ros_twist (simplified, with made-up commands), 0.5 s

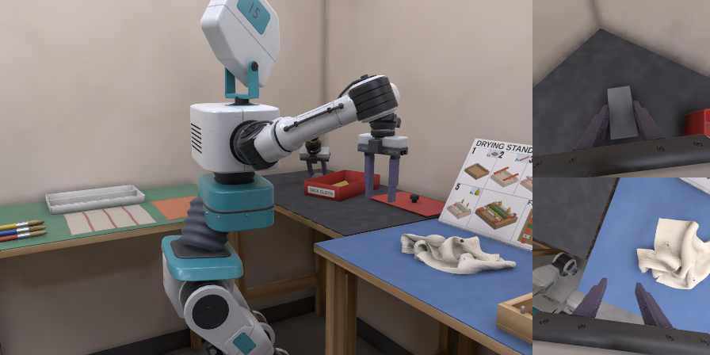R 400 -220 152, 0 0 -100, 44 -90 0, 61. L 601 663 19, 33 45 -83, 81 -59 0, 50. Base. Camera -294 -1383 484, 29 93 -21, 95 -30 -1

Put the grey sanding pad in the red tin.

right_twist: {linear: {x: 0.000, y: 0.000, z: 0.000}, angular: {x: 0.00, y: 0.00, z: 0.00}}
right_gripper: {position: 0.061}
left_twist: {linear: {x: 0.001, y: -0.004, z: 0.026}, angular: {x: 0.00, y: 0.00, z: 0.00}}
left_gripper: {position: 0.043}
cmd_vel: {linear: {x: 0.000, y: 0.000}, angular: {z: 0.000}}
